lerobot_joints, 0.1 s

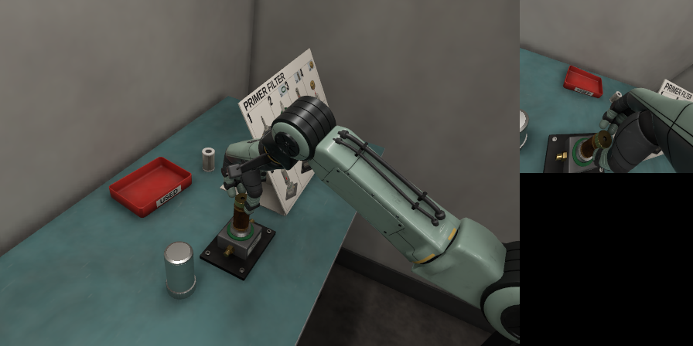R joints 19 -11 124 -17 -79 27, 449 -172 148, 0 0 -100, 67 -75 0, 36, tips 19 28 149, 31 83 150, 8 83 150, -13 48 80. Torso joints 825. Camera 326 337 636, 14 -77 -63, -96 -25 9
{"j1.pos": 19.0, "j2.pos": -11.2, "j3.pos": 123.6, "j4.pos": -17.3, "j5.pos": -79.5, "j6.pos": 27.3, "grip.pos": 31, "thumb_x.pos": 19.5, "thumb_y.pos": 28.3, "thumb_z.pos": 148.6, "index_x.pos": 31.0, "index_y.pos": 83.2, "index_z.pos": 149.9, "middle_x.pos": 8.3, "middle_y.pos": 83.4, "middle_z.pos": 149.8, "ring_x.pos": -13.4, "ring_y.pos": 48.3, "ring_z.pos": 79.6, "t1.pos": 824.9}

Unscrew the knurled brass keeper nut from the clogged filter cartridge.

{"j1.pos": 13.5, "j2.pos": -8.7, "j3.pos": 121.3, "j4.pos": -27.5, "j5.pos": -87.2, "j6.pos": 45.3, "grip.pos": 31, "thumb_x.pos": 19.0, "thumb_y.pos": 28.2, "thumb_z.pos": 148.7, "index_x.pos": 31.0, "index_y.pos": 83.1, "index_z.pos": 149.9, "middle_x.pos": 8.3, "middle_y.pos": 83.9, "middle_z.pos": 149.8, "ring_x.pos": -13.4, "ring_y.pos": 48.0, "ring_z.pos": 78.9, "t1.pos": 824.9}
